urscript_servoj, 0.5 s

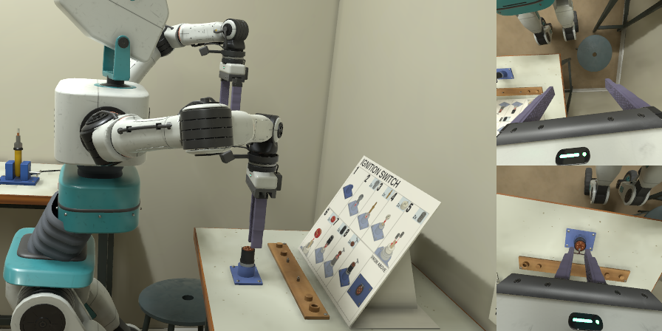R joints 118 60 -115 121 -78 83 -117, 383 -260 91, 0 0 -100, 10 99 0, 27. L joints 141 37 -112 97 -50 97 -125, 402 180 297, 0 0 -100, 0 100 0, 128. Torso joints 284. Base. Camera 14 -1449 540, 27 94 -22, 96 -25 8
servoj([2.0632, 1.0452, -2.0071, 2.1101, -1.3652, 1.4476, -2.0390]) # right
rq_move(202) # right
servoj([2.4615, 0.6451, -1.9506, 1.6933, -0.8691, 1.6935, -2.1856]) # left
rq_move(0) # left
set_torso([0.284])
set_base([0.000, 0.000, 0.0000])

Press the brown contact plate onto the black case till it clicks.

servoj([2.0666, 1.0465, -2.0002, 2.1110, -1.3592, 1.4547, -2.0381]) # right
rq_move(209) # right
set_base([0.000, 0.000, 0.0004])
